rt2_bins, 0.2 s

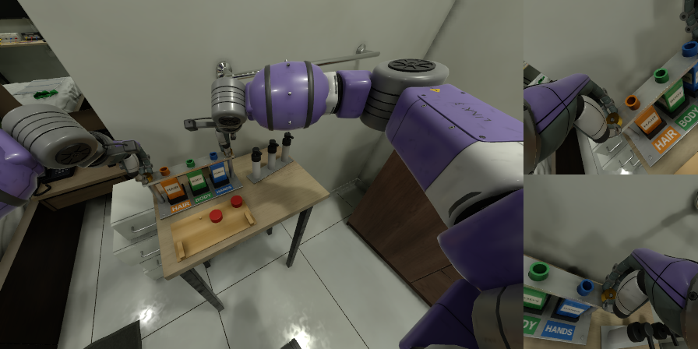R 622 -152 127, 5 -1 -100, 98 -21 5, 17, tips 12 30 123, 25 58 125, 5 65 126, -10 43 56. L 620 77 127, 4 -1 -100, -97 22 -5, 18, tips 16 -30 124, 23 -63 125, 5 -63 125, -10 -43 56. Base. Head -29 45. Camera 184 -39 455, 62 -34 -70, -48 -88 0

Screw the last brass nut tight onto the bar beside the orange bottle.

0 128 128 128 128 128 128 251 125 117 134 129 132 130 128 135 132 128 128 128 128 128 128 128 128 122 245 126 133 132 129 126 129 129 126 129 128 128 128 128 128 128 128 128
